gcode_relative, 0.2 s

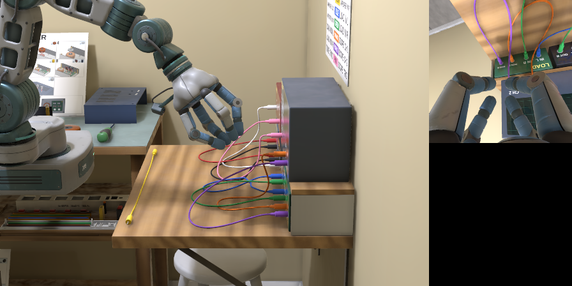R 539 -262 191, 59 -19 -78, 75 49 45, 29, tips 0 -24 158, 24 0 157, 0 24 158, -24 0 158. Base. Camera 567 -1697 604, -4 96 -29, 100 3 -2

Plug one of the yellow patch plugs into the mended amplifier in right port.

G91 G1 X-24.0 Y0.0 Z0.0 A0.1 B0.8 C-7.7 S28.9
